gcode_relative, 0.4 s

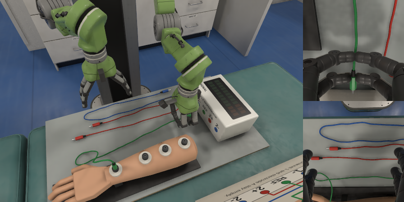R 369 -120 140, 0 0 -100, 0 100 0, 126, tips 18 -74 147, 18 74 147, -18 74 147, -18 -74 147. L 495 107 41, 0 0 -100, -100 3 0, 0, tips 18 7 131, 18 -4 131, -18 -10 129, -18 11 129. Base. Camera 827 -140 612, -60 24 -76, 37 93 0

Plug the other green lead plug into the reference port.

T2 G91 G1 X3.5 Y14.9 Z-1.2 A0.0 B0.0 C0.0 S0.2
